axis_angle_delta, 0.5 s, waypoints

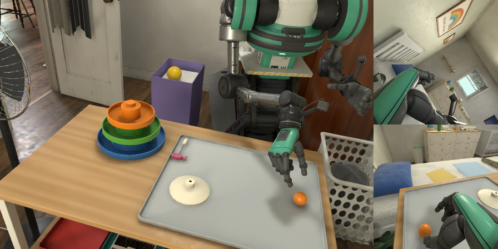R 605 -93 88, 45 37 -82, 63 -78 -1, 37, tips 15 11 124, 15 83 126, 6 44 75, -10 40 66, -22 39 60. L 411 87 259, 46 -87 17, -88 -48 -4, 96, tips 15 12 123, 21 -106 124, 4 -106 125, -13 -107 122, -28 -104 102. Base. Camera 1243 -466 655, -84 7 -54, 4 100 7

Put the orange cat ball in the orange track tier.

right position: 1.4 1.9 -4.6; rotation: 0.25 -0.16 0.95 1.1; gripper: 3.7; thumb: 0.0 0.2 0.0; index: 0.0 0.0 0.0; middle: 0.0 0.0 0.0; ring: 0.1 0.0 -0.1; little: 0.0 0.0 0.0
left position: 0.0 0.0 0.0; rotation: 0.40 -0.56 -0.73 0.1
base: 0.0 0.0 0.0
